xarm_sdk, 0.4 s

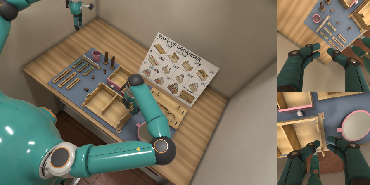R 453 -257 145, 1 -5 -100, -9 -99 5, 16, tips 0 -17 145, 12 16 146, -12 16 146. L 580 201 325, 0 1 -100, -78 -63 0, 16, tips 0 17 145, 12 -16 146, -12 -16 146. Base. Camera 21 -417 1020, 52 17 -84, 55 -81 17
right.set_servo_cartesian([453.4, -256.7, 144.9, 177.1, -0.7, -5.2])
right.set_gripper_position(110)
right.move_thumb(0.0, -17.2, 145.4)
right.move_index(11.5, 16.4, 146.3)
right.move_middle(-11.5, 16.0, 146.2)
left.set_servo_cartesian([579.9, 201.2, 325.5, -179.7, 0.3, -50.9])
left.set_gripper_position(109)
left.move_thumb(0.0, 17.3, 145.1)
left.move_index(11.5, -15.7, 146.4)
left.move_middle(-11.5, -16.2, 146.3)
base.move(0.0, 0.0, 0.0)

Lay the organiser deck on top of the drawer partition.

right.set_servo_cartesian([515.7, -304.3, 132.0, 178.2, -0.2, -37.2])
right.set_gripper_position(528)
right.move_thumb(0.0, -50.4, 145.6)
right.move_index(11.5, 48.9, 146.5)
right.move_middle(-11.5, 48.5, 146.3)
left.set_servo_cartesian([580.2, 201.0, 325.2, -179.8, 0.3, -50.9])
left.set_gripper_position(110)
left.move_thumb(0.0, 16.5, 145.0)
left.move_index(11.5, -15.4, 146.3)
left.move_middle(-11.5, -16.3, 146.2)
